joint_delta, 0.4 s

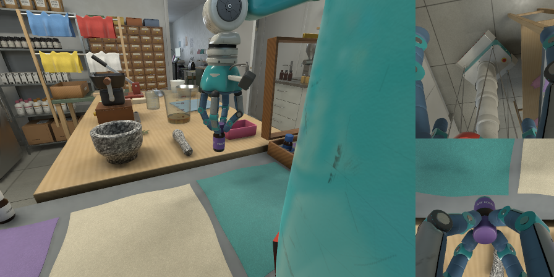R joints 23 103 -34 131 93 -72 31, 294 -426 1009, 0 1 -100, 99 17 0, 17, tips 0 -14 123, 14 0 123, 0 16 123, -16 0 123. L joints 91 93 -69 129 -66 93 57, 323 327 1168, 0 1 -100, 100 -1 0, 126, tips 0 73 123, 73 0 123, 0 -73 123, -73 0 123. Torso joints 523. Base. Head -60 24. Camera 123 -80 1151, 46 -79 -41, -86 -51 0

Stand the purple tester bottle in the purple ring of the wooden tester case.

R438733359492627745276485t500513493i480500489m500481490r519500490 L501499500500500500501500 B500500500
